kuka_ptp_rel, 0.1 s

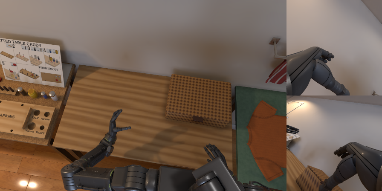R joints 11 74 -86 140 -102 -51 125, 287 -111 218, 66 52 -54, 42 33 84, 81, tips 13 -11 103, 18 86 105, 3 89 105, -10 90 102, -23 87 87. L joints -11 68 -40 96 58 77 74, 397 331 247, 47 -82 33, -67 -58 -47, 81, tips 13 10 103, 18 -89 104, 3 -90 105, -11 -90 102, -23 -87 86. Torso joints 802. Base. Camera -38 175 1420, 45 6 -89, 15 -99 1

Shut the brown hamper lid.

R: PTP_REL {A1 0.08, A2 -0.03, A3 0.06, A4 -0.05, A5 0.12, A6 0.08, A7 0.05}
L: PTP_REL {A1 0.12, A2 -0.08, A3 -0.01, A4 -0.10, A5 -0.03, A6 -0.11, A7 0.07}
